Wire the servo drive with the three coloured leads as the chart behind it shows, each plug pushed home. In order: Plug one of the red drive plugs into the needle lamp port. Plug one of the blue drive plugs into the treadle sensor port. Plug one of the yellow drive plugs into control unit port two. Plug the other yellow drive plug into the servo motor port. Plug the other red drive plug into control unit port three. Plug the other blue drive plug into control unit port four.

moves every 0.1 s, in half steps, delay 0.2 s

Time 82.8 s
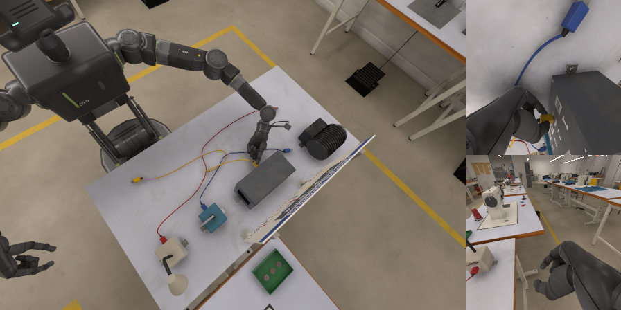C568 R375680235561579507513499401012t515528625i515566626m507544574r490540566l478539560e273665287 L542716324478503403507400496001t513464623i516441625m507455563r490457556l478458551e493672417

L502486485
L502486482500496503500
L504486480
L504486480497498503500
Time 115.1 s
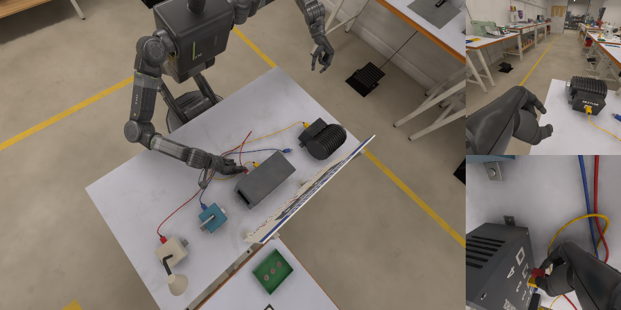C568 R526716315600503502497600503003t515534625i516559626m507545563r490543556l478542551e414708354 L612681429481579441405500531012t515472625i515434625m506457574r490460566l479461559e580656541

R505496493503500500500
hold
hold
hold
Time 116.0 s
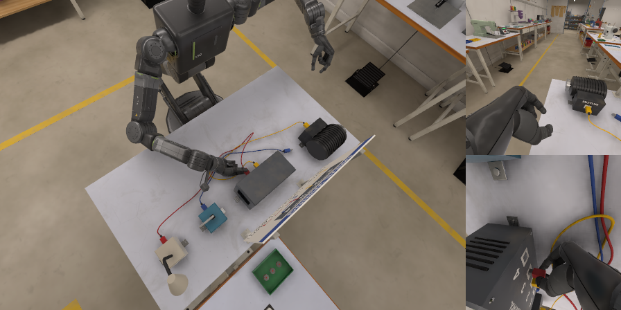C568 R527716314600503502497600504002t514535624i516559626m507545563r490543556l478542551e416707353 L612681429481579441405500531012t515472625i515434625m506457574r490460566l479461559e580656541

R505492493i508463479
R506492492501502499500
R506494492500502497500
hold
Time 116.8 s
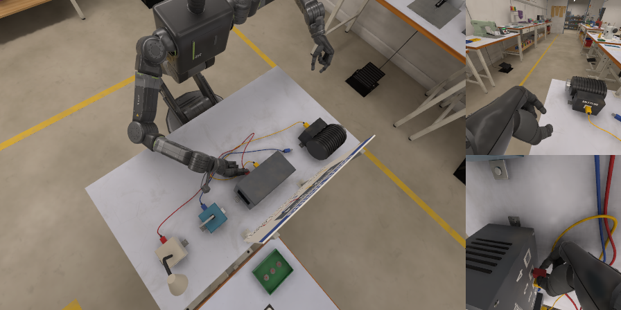C568 R528716313600503503497600507001t512536624i516559626m507545563r490543556l478541551e418707353 L612681429481579441405500531012t515472625i515434625m506457574r490460566l479461559e580656541

R511488488501502499500
R512488486503502497500
R512488486
hold
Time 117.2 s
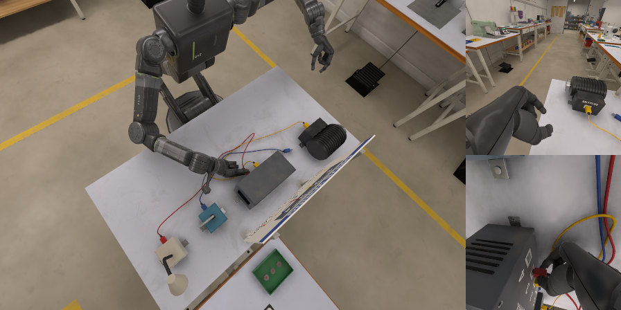C568 R529715312600504503496599509000t513537624i515560626m507545563r490543556l478541551e420706352 L612681429481579441405500531012t515472625i515434625m506457574r490460566l479461559e580656541

hold
hold
R506492495494500497500t506530485i507464482r500500501
R506494497492502497500t505515494i504480492m499499504r500498504l500500502
R506496497489502497500t503496500i500499498m499497506r500497508l501497505
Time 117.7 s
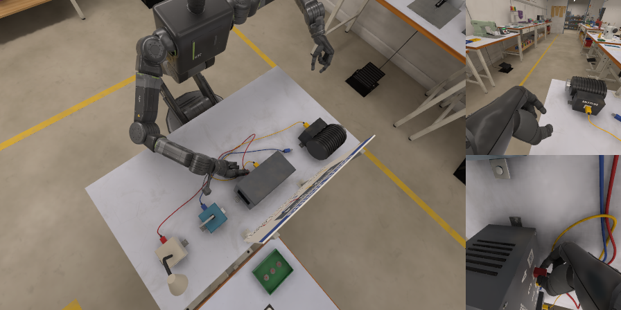C568 R529715312600504503496599510000t512538624i515561626m507545563r490543556l478541551e420706352 L612681429481579441405500531012t515472625i515434625m506457574r490460566l479461559e580656541

R506496497t502489501i499506499m500499506r500499505l500498504
R504498496496500498500t502488501i498507499r500500503
R501498499497500500500i499507500m500500502r500500502l500500502
R497498503497500500500t501497500i500503500m500500502r500499503
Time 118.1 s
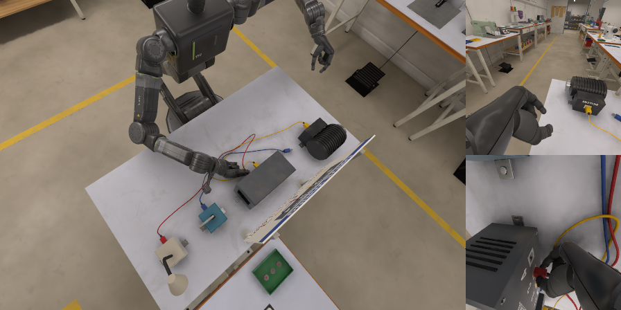C568 R530715311600503502497600505007t515531624i515564625m506543569r490541563l478539556e420707352 L612681429481579441405500531012t515472625i515434625m506457574r490460566l479461559e580656541

R493496504i501500500m500500502r500500502
R474496502t500501500i500499500m500500502r500500502l501500502
R457488501497500500500m500500502
R459464508488496505500i500499500m499500502
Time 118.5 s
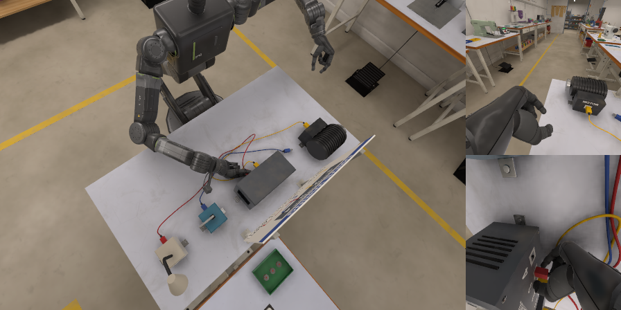C568 R529715312600503502497600503015t515526624i515568625m507543572r490540565l478539557e418707353 L612681429481579441405500531012t515472625i515434625m506457574r490460566l479461559e580656541

R478440517475488511500i500499500l500500501e478462479
R513426526461482519500
R545430532452478524500
R566440540446474527500
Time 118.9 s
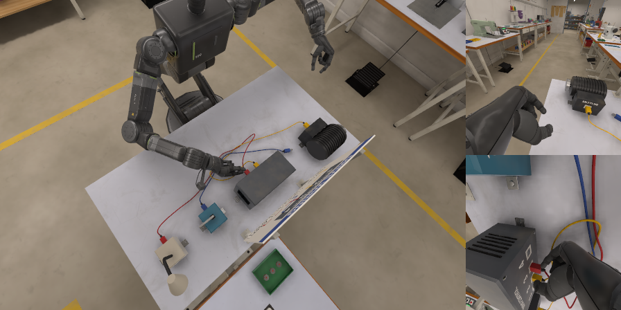C568 R523707314599509507492599491014t515526624i515568625m506543573r490540566l479539559e414701349 L612681429481579441405500531012t515472625i515434625m506457574r490460566l479461559e580656541

R576450545445474528500
R577458546445474528500
R580462549445474528500
R578466551445474528500
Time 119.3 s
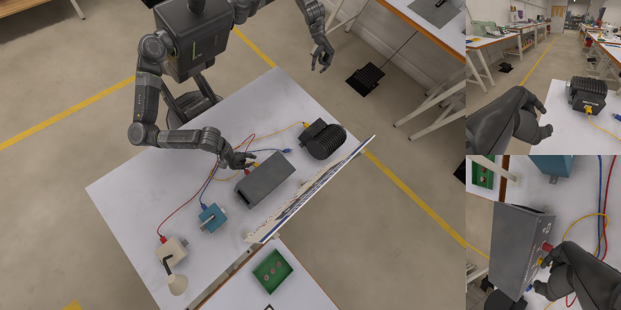C568 R535698321594529516480588457014t515526624i515568625m506543574r490540566l479539560e426695344 L612681429481579441405500531012t515472625i515434625m506457574r490460566l479461559e580656541

R579466552443474527500e599448497
R579466552443474527500e600442504
R579470552443476527500e601442511
R579484552445476528500e598450519
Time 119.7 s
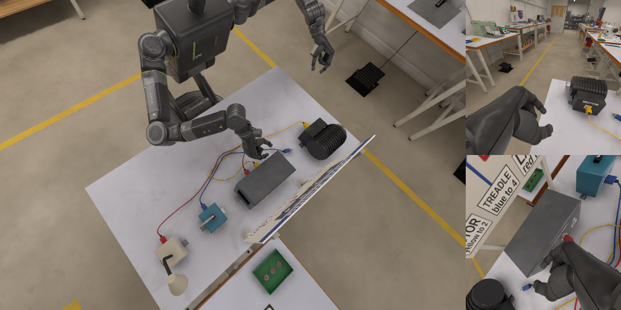C568 R553691332581557515476555420014t515526624i515568625m506543574r490540566l479539560e451682342 L612681429481579441405500531012t515472625i515434625m506457574r490460566l479461559e580656541

R575502551446476527500e589460527
R556540538454478523500e562488527
R533578524464484517500e533516521
R515598511478490509500
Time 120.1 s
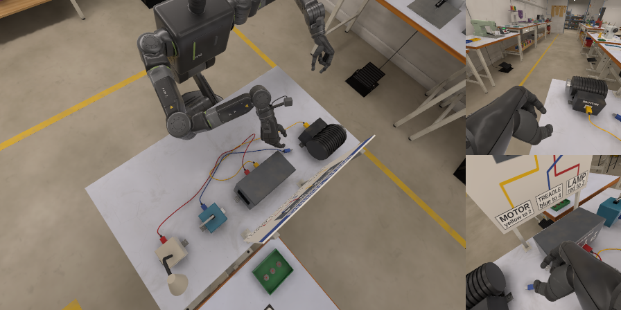C568 R567690341568573504484520403014t515526624i515568625m506543574r490540566l479539560e466675345 L612681429481579441405500531012t515472625i515434625m506457574r490460566l479461559e580656541

R508596503
R506576500500500500500
R506552500
R504524502
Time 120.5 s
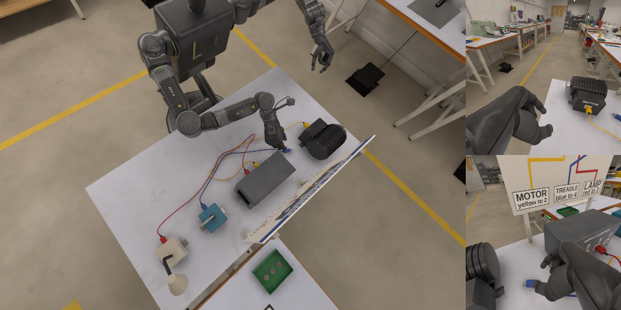C568 R572708344561579496491502400014t515526624i515568625m506543574r490540566l479539560e470681349 L612681429481579441405500531012t515472625i515434625m506457574r490460566l479461559e580656541

hold
hold
R497498500
hold
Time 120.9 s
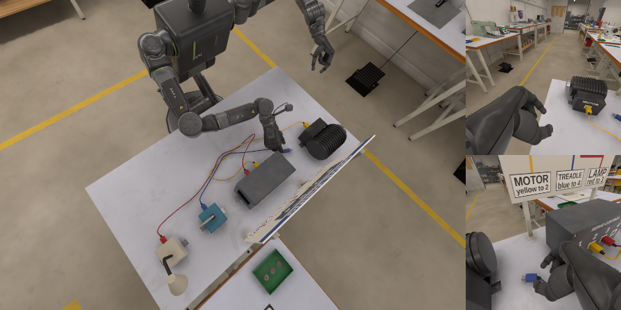C568 R574715344561579496490502400014t515526624i515568625m506543574r490540566l479539560e471685350 L612681429481579441405500531012t515472625i515434625m506457574r490460566l479461559e580656541

R501504499
R506516497e507500505
R513528496
R521532497
R523532498
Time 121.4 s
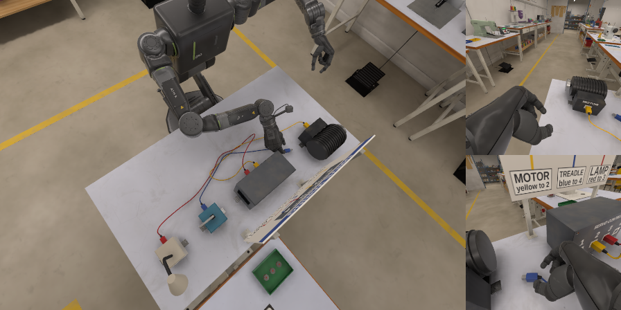C568 R575719343561579496490502400014t515526624i515568625m506543574r490540566l479539560e472685351 L612681429481579441405500531012t515472625i515434625m506457574r490460566l479461559e580656541

R518524500
R510514499
R503504500
hold
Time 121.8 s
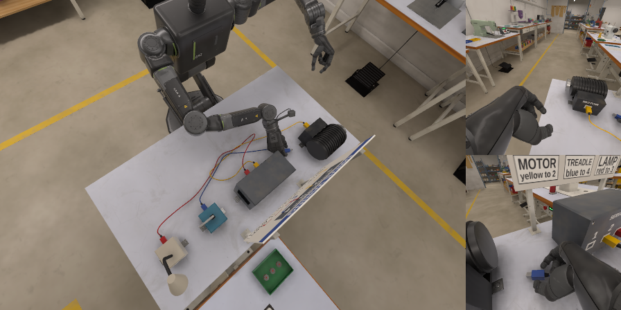C568 R580724343561579496490502400014t515526624i515568625m506543574r490540566l479539560e475687354 L612681429481579441405500531012t515472625i515434625m506457574r490460566l479461559e580656541

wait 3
Rt500505500i500495500
hold
Rt500505500i500494500
Rt500504500i501494500
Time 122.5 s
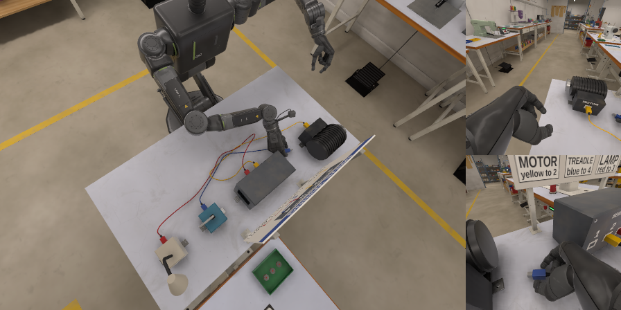C568 R580724343561579496490502400013t515527624i515567626m506543574r490540566l479539560e475688355 L612681429481579441405500531012t515472625i515434625m506457574r490460566l479461559e580656541

Rt500504500i501494500
R497498500t499502500i500496500
Rt500505498i500494498r500500499
Rt501511496i502490496m501500497r500500497l500500498
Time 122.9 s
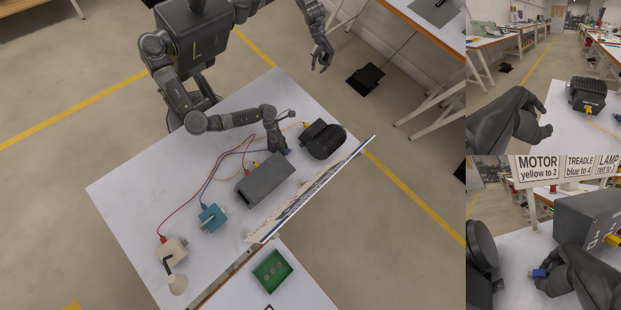C568 R580724343561579496490502400005t515532625i516560626m506543574r490540566l479539560e475688355 L612681429481579441405500531012t515472625i515434625m506457574r490460566l479461559e580656541

Rt501515495i502486495l501500497
Ri502487495m500500497r500500497
Rm500500497r500500497l501501497
Rm500500497r500500497
